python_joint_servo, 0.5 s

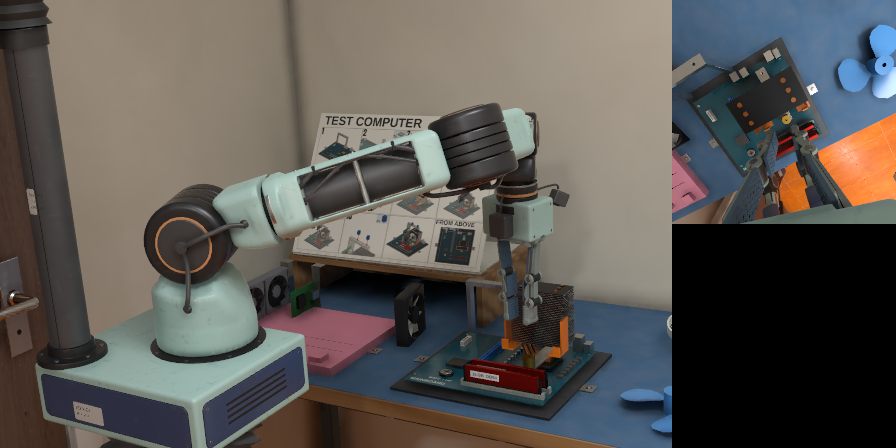R joints 66 75 79 91 106 -79 36, 536 -205 119, 0 0 -100, -24 -97 0, 25. Torso joints 388. Base. Camera -940 -894 726, 79 55 -27, 55 -83 -8
arm.servo_j([1.148, 1.303, 1.380, 1.584, 1.844, -1.386, 0.624])
arm.gripper.move(0.025)
torso.move(0.388)
base.move(0.000, 0.000, 0.000)

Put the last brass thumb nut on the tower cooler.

arm.servo_j([1.159, 1.128, 1.502, 1.770, 2.005, -1.430, 1.065])
arm.gripper.move(0.034)
torso.move(0.390)
